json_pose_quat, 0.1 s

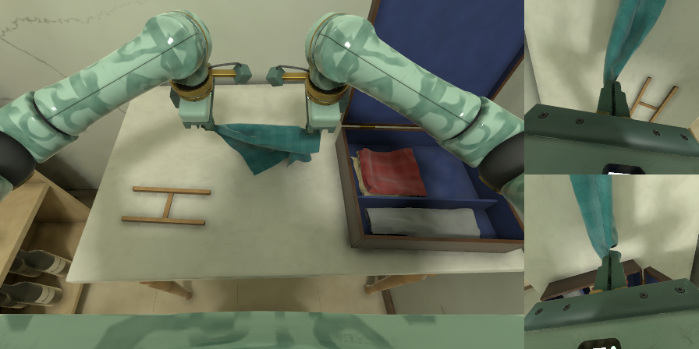R 502 -104 163, 20 0 -98, 98 -1 20, 2. L 516 116 161, 21 0 -98, -98 1 -21, 2. Base. Head 0 58. Camera 133 0 567, 53 0 -85, 0 -100 0
{"right": {"position": [0.502, -0.104, 0.163], "rotation": [0.073, 0.706, 0.701, 0.071], "gripper": 0.002}, "left": {"position": [0.516, 0.116, 0.161], "rotation": [0.077, -0.699, 0.706, -0.076], "gripper": 0.002}, "base": [0.000, 0.000, 0.000], "head": [0.001, 1.013]}

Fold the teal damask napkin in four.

{"right": {"position": [0.502, -0.107, 0.163], "rotation": [0.074, 0.706, 0.701, 0.071], "gripper": 0.005}, "left": {"gripper": 0.004}}
